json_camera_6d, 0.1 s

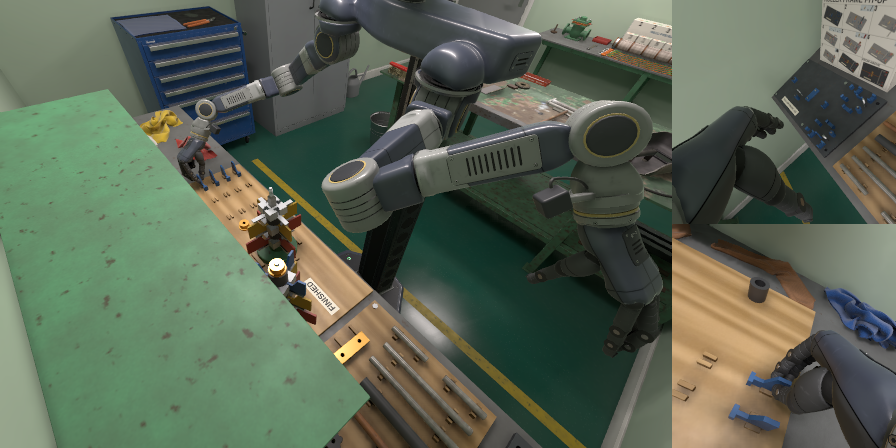R -497 -167 1116, 10 80 59, -74 45 -49, 0, tips 15 39 124, 24 54 126, 6 55 125, -10 40 63, -21 39 56. L 325 118 425, -7 67 74, -51 -66 55, 96, tips 15 12 123, 21 -106 124, 4 -106 125, -13 -107 122, -28 -104 102. Base. Camera 791, 7 -67 -74
{"right": {"position": [-0.497, -0.167, 1.116], "rotation": [0.663, 0.389, -0.640, -0.743, 0.453, -0.494], "gripper": 0.000, "thumb": [0.015, 0.039, 0.124], "index": [0.024, 0.054, 0.126], "middle": [0.006, 0.055, 0.125], "ring": [-0.010, 0.040, 0.063], "little": [-0.021, 0.039, 0.056]}, "left": {"position": [0.325, 0.118, 0.425], "rotation": [-0.855, 0.340, -0.392, -0.514, -0.657, 0.551], "gripper": 0.096, "thumb": [0.015, 0.012, 0.123], "index": [0.021, -0.106, 0.124], "middle": [0.004, -0.106, 0.125], "ring": [-0.013, -0.107, 0.122], "little": [-0.028, -0.104, 0.102]}, "base": [0.000, 0.000, 0.000]}

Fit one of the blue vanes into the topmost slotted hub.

{"right": {"position": [-0.497, -0.167, 1.116], "rotation": [0.663, 0.388, -0.640, -0.742, 0.453, -0.494], "gripper": 0.000, "thumb": [0.016, 0.053, 0.119], "index": [0.022, 0.047, 0.123], "middle": [0.006, 0.049, 0.123], "ring": [-0.010, 0.040, 0.061], "little": [-0.021, 0.039, 0.054]}, "left": {"position": [0.325, 0.118, 0.425], "rotation": [-0.855, 0.340, -0.392, -0.514, -0.658, 0.551], "gripper": 0.096, "thumb": [0.015, 0.012, 0.123], "index": [0.021, -0.106, 0.124], "middle": [0.004, -0.106, 0.125], "ring": [-0.013, -0.107, 0.122], "little": [-0.028, -0.104, 0.102]}, "base": [0.000, 0.000, 0.000]}
